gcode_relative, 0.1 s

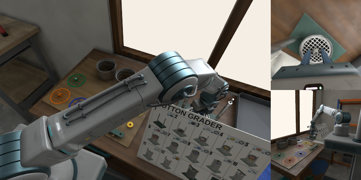R 551 -427 54, 0 0 -100, 61 -79 0, 36. Base. Camera 59 -264 753, 59 21 -78, 35 -94 2

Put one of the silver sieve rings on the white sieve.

G91 G1 X0.1 Y0.0 Z15.6
